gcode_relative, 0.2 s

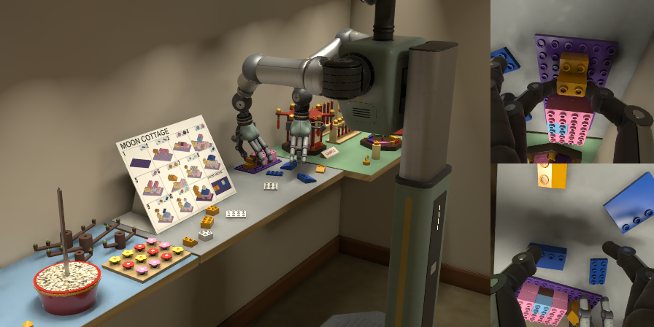R 422 -150 847, 0 0 -100, -43 90 0, 70, tips 0 -45 145, 23 103 129, 0 43 147, -23 102 129. L 598 -71 824, -7 -15 -99, 100 -3 -6, 24, tips 0 21 143, 23 -77 145, 0 -21 146, -23 -78 145. Base. Camera -749 1889 1603, 54 -78 -32, -82 -57 0

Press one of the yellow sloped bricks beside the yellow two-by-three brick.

T1 G91 G1 X0.0 Y0.0 Z0.0 A0.0 B0.0 C0.0 S67.1
T1 M100 (thumb) 0.0 1.8 0.0
T1 M100 (middle) 0.0 -3.9 0.0
T2 G91 G1 X-0.2 Y0.0 Z1.3 A0.0 B0.0 C0.0 S9.4
T2 M100 (thumb) 0.0 15.3 9.9
T2 M100 (middle) 0.0 -19.9 17.8
